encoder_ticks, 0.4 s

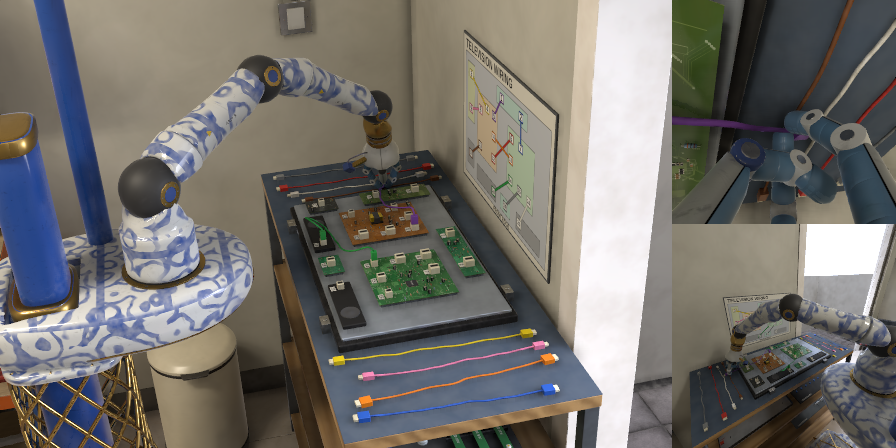R joints -43 67 -22 60 43 47 -69, 599 406 19, 11 30 -95, 19 93 32, 15, tips 0 28 102, 9 4 147, -8 4 147. Torso joints 590. Base. Camera 118 -1570 1053, 15 86 -49, 98 -21 -6
1556,2807,1802,2726,2537,2577,1262,15,0,28,102,9,4,147,-8,4,147,590,0,0,2048

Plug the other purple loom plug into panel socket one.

1556,2807,1802,2726,2537,2577,1262,27,0,28,100,17,9,146,-16,9,146,590,0,0,2048
